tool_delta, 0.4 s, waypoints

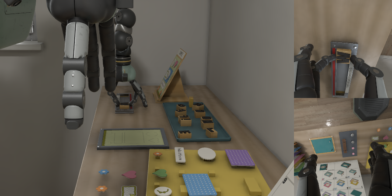R -73 106 405, 0 100 0, -1 0 100, 126, tips 0 -75 145, 23 74 147, 0 74 147, -23 74 147. L -82 365 1267, 3 100 1, -100 3 -6, 31, tips 0 26 144, 23 -78 145, 0 -23 146, -23 -78 145. Base. Camera 398, 0 26 96, 100 -1 0

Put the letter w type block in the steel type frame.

L500500500500500500503t500501500i500500500m500498500r500499500 B500500500
